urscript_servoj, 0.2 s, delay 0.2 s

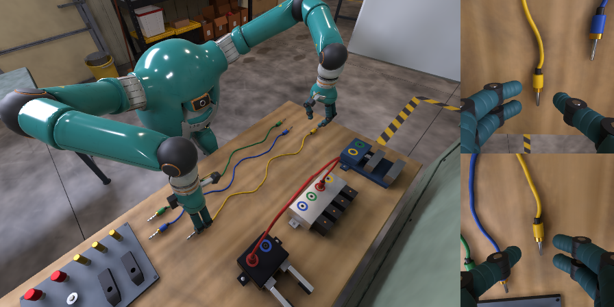R joints 145 77 -119 95 -66 80 -139, 531 -308 78, -1 -6 -100, 100 -8 0, 32, tips 0 -25 145, 12 24 147, -12 24 147. L joints 144 71 -116 95 -65 78 -140, 541 253 76, 1 5 -100, -100 6 -1, 32, tips 0 25 146, 12 -24 147, -12 -24 147. Torso joints 389. Base. Camera 787 -375 586, -52 42 -75, 68 73 -6
servoj([2.5324, 1.3512, -2.0725, 1.6560, -1.1504, 1.3973, -2.4232]) # right
rq_move(189) # right
set_thumb([0.000, -0.025, 0.145]) # right
set_index([0.012, 0.024, 0.147]) # right
set_middle([-0.012, 0.024, 0.147]) # right
servoj([2.5073, 1.2446, -2.0171, 1.6603, -1.1401, 1.3585, -2.4466]) # left
rq_move(190) # left
set_thumb([0.000, 0.025, 0.146]) # left
set_index([0.012, -0.024, 0.147]) # left
set_middle([-0.012, -0.024, 0.147]) # left
set_torso([0.389])
set_base([0.000, 0.000, 0.0000])

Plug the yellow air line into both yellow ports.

servoj([2.5283, 1.3414, -2.0752, 1.6565, -1.1577, 1.3974, -2.4221]) # right
set_thumb([0.000, -0.026, 0.145]) # right
set_index([0.012, 0.025, 0.147]) # right
set_middle([-0.012, 0.024, 0.146]) # right
servoj([2.5143, 1.2423, -2.0362, 1.6696, -1.1460, 1.3447, -2.4415]) # left
set_base([0.000, 0.000, -0.0001])
